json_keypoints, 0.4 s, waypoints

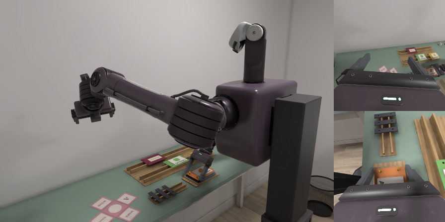R 348 11 33, 1 65 -76, 100 -1 0, 90. L 400 471 420, 78 -29 -56, -30 -95 8, 110. Base. Camera -410 780 648, 76 -61 -25, -63 -77 -3
{"right": {"points": [347.2, -66.6, 124.4, 293.4, 12.0, 33.1, 402.9, 10.4, 33.0]}, "left": {"points": [307.0, 506.0, 487.5, 380.4, 409.1, 425.4, 419.9, 532.5, 415.5]}, "base": [0.0, 0.0, 0.000]}

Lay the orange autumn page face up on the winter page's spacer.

{"right": {"points": [346.8, -68.3, 117.0, 295.1, 12.3, 27.5, 400.8, 10.8, 27.5]}, "left": {"points": [307.1, 506.5, 487.1, 380.5, 409.7, 424.9, 420.0, 533.1, 415.1]}, "base": [0.0, -0.1, 0.000]}
